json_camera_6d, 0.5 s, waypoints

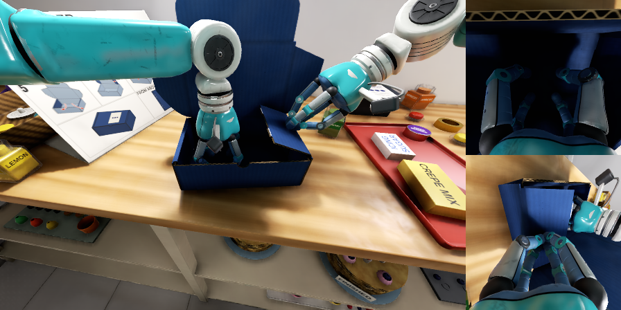R 121 -63 334, -71 56 44, -53 -82 19, 0, tips 0 -4 122, 7 0 126, 0 5 125, -8 0 122. L -29 9 384, 0 76 65, -68 48 -56, 49, tips 0 34 121, 33 0 121, 0 -28 121, -28 0 121. Base. Head 0 41. Camera 272, 0 -75 -66
{"right": {"position": [0.121, -0.063, 0.334], "rotation": [-0.465, 0.101, -0.880, -0.535, -0.824, 0.188], "gripper": 0.000, "thumb": [0.000, -0.004, 0.122], "index": [0.007, 0.000, 0.126], "middle": [0.000, 0.005, 0.125], "ring": [-0.008, 0.000, 0.122]}, "left": {"position": [-0.029, 0.009, 0.384], "rotation": [0.735, 0.441, -0.516, -0.679, 0.480, -0.556], "gripper": 0.049, "thumb": [0.000, 0.034, 0.121], "index": [0.033, 0.000, 0.121], "middle": [0.000, -0.028, 0.121], "ring": [-0.028, 0.000, 0.121]}, "base": [0.000, 0.000, 0.000], "head": [0.000, 0.719]}

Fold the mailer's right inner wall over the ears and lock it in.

{"right": {"position": [0.118, -0.050, 0.348], "rotation": [-0.465, 0.100, -0.880, -0.536, -0.823, 0.190], "gripper": 0.000, "thumb": [0.000, 0.006, 0.116], "index": [-0.016, 0.000, 0.110], "middle": [0.000, -0.016, 0.110], "ring": [0.007, 0.000, 0.113]}, "left": {"position": [-0.031, 0.020, 0.395], "rotation": [0.740, 0.440, -0.509, -0.673, 0.487, -0.557], "gripper": 0.059, "thumb": [0.000, 0.036, 0.123], "index": [0.036, 0.000, 0.123], "middle": [0.000, -0.036, 0.123], "ring": [-0.036, 0.000, 0.123]}, "base": [0.000, 0.000, 0.000], "head": [0.000, 0.719]}
